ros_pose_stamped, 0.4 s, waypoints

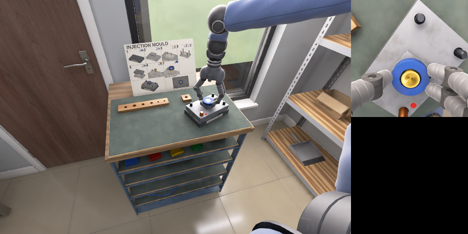R 717 -395 111, -2 1 -100, -65 -76 1, 48, tips 0 -36 176, 15 34 178, -15 34 178. Camera 135 -33 617, 69 -22 -69, -31 -95 0
pose: {position: {x: 0.7169, y: -0.3953, z: 0.1114}, orientation: {x: -0.938, y: 0.346, z: 0.013, w: 0.002}}
gripper: {position: 0.0477}
thumb: {thumb_x: 0.0000, thumb_y: -0.0358, thumb_z: 0.1764}
index: {index_x: 0.0152, index_y: 0.0342, index_z: 0.1777}
middle: {middle_x: -0.0152, middle_y: 0.0344, middle_z: 0.1782}

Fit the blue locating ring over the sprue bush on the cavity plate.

pose: {position: {x: 0.7171, y: -0.3961, z: 0.1179}, orientation: {x: -0.938, y: 0.346, z: 0.013, w: 0.002}}
gripper: {position: 0.0543}
thumb: {thumb_x: 0.0000, thumb_y: -0.0399, thumb_z: 0.1768}
index: {index_x: 0.0152, index_y: 0.0380, index_z: 0.1780}
middle: {middle_x: -0.0152, middle_y: 0.0382, middle_z: 0.1786}
